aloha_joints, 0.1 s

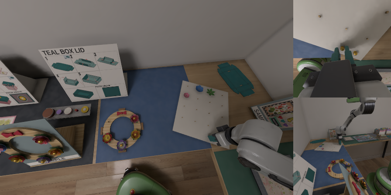R joints 63 88 -133 131 57 -60 33, 675 -70 34, 0 0 -100, 70 -71 0, 20. Torso joints 480. Base. Head 29 66. Camera 495 223 576, 36 20 -91, 48 -88 0
[1.104, 1.533, -2.329, 2.282, 0.988, -1.051, 0.571, 0.21, 0.480, 0.000, 0.000, 0.000, 0.498, 1.148]

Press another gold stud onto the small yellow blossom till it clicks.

[1.103, 1.515, -2.342, 2.264, 0.970, -1.047, 0.569, 0.21, 0.481, 0.000, 0.000, 0.000, 0.497, 1.148]
